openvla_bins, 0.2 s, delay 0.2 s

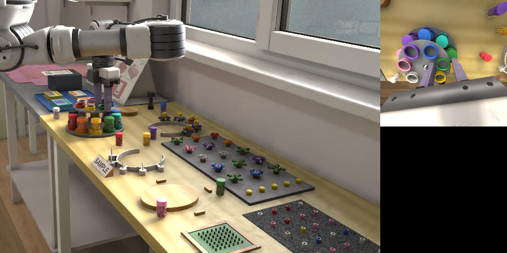R -267 -67 1459, -5 95 31, 70 25 -67, 40. Base. Camera 488, 5 -95 -31

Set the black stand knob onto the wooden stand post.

138 113 149 130 100 119 106 128 128 128
